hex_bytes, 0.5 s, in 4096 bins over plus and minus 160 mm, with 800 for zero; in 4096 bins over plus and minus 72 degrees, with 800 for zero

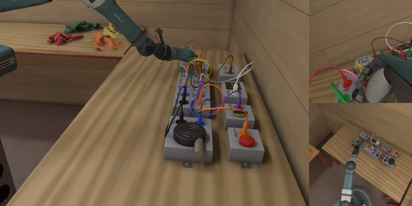R 160 401 1210, 44 46 77, 87 -1 -49, 0, tips 18 36 106, 19 51 108, 7 45 62. Base. Camera 481, 0 46 89, 100 0 0

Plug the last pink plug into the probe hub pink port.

85E8157DE800800800FFF7F274B8537DC8DD8567F37F3855800800800
